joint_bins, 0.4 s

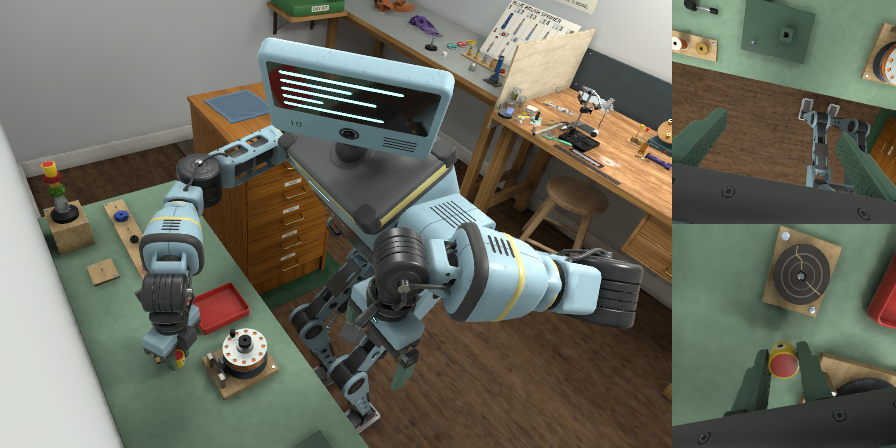R joints 120 -7 -94 55 -89 87 -59, 575 71 49, 0 0 -100, -86 -50 0, 27. L joints 37 120 20 120 129 -95 35, 347 379 296, 0 0 -100, 0 -100 0, 110. Torso joints 350. Base. Camera 705 660 944, -49 -57 -66, -82 57 11

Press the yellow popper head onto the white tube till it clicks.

142 185 137 211 135 139 109 0 128 128 128 128 128 128 128 255 128 128 128 128
